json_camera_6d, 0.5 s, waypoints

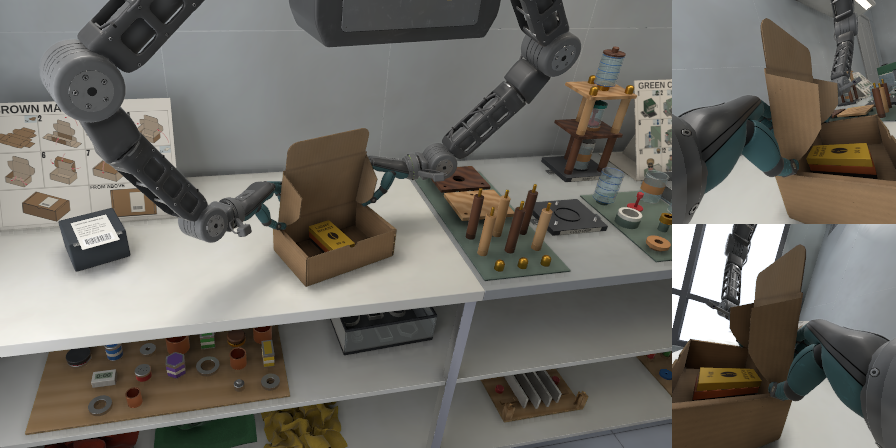R 52 -74 1311, -67 73 10, -73 -63 -28, 47, tips 18 18 124, 21 81 125, 4 79 126, -12 79 122. L -115 -26 1222, 53 38 75, -28 92 -27, 47, tips 17 -17 124, 21 -79 126, 4 -79 125, -12 -80 122. Base. Camera 762, 5 -83 -55
{"right": {"position": [0.052, -0.074, 1.311], "rotation": [0.141, 0.261, -0.955, -0.727, -0.628, -0.279], "gripper": 0.047, "thumb": [0.018, 0.018, 0.124], "index": [0.021, 0.081, 0.125], "middle": [0.004, 0.079, 0.126], "ring": [-0.012, 0.079, 0.122]}, "left": {"position": [-0.115, -0.026, 1.222], "rotation": [0.797, 0.068, -0.600, -0.279, 0.922, -0.267], "gripper": 0.047, "thumb": [0.017, -0.017, 0.124], "index": [0.021, -0.079, 0.126], "middle": [0.004, -0.079, 0.125], "ring": [-0.012, -0.080, 0.122]}, "base": [0.000, 0.000, 0.000]}

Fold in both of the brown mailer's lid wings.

{"right": {"position": [0.052, -0.068, 1.307], "rotation": [0.256, 0.396, -0.882, -0.712, -0.541, -0.449], "gripper": 0.052, "thumb": [0.010, 0.010, 0.125], "index": [0.022, 0.076, 0.125], "middle": [0.004, 0.079, 0.126], "ring": [-0.012, 0.079, 0.122]}, "left": {"position": [-0.115, -0.024, 1.223], "rotation": [0.798, 0.070, -0.599, -0.280, 0.923, -0.266], "gripper": 0.051, "thumb": [0.012, -0.013, 0.124], "index": [0.021, -0.077, 0.125], "middle": [0.004, -0.079, 0.125], "ring": [-0.012, -0.080, 0.122]}, "base": [0.000, 0.000, 0.000]}
